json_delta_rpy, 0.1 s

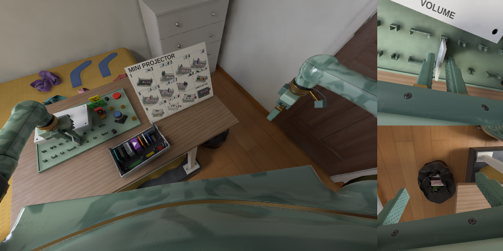R 400 -441 980, 0 0 -100, -56 83 0, 110. L 454 510 856, 0 0 -100, 40 -92 0, 19. Base. Head -8 60. Camera 100 -9 1465, 49 -7 -87, -13 -99 0

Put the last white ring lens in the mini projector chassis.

{"left": {"grip": 0.00}}
